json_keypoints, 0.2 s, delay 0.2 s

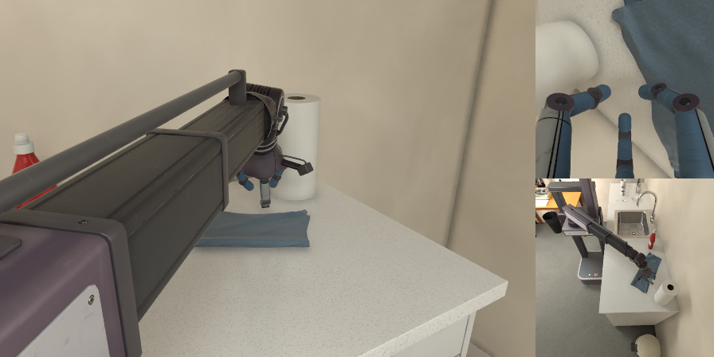R 671 700 969, 28 46 -84, -94 -5 -34, 40, tips 0 -28 147, 24 14 147, -24 14 147. Camera 250 -27 1330, 48 80 -37, 86 -51 1
{"arm": {"points": [637.0, 645.0, 1070.2, 699.3, 701.3, 979.4, 642.9, 698.4, 958.8], "thumb": [0.0, -28.2, 147.0], "index": [24.3, 14.0, 147.1], "middle": [-24.2, 14.1, 146.7]}}

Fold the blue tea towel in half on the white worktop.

{"arm": {"points": [719.3, 615.3, 1061.9, 774.8, 660.8, 961.2, 717.5, 655.5, 945.0], "index": [24.4, 14.0, 147.1], "middle": [-23.9, 13.8, 146.8]}}
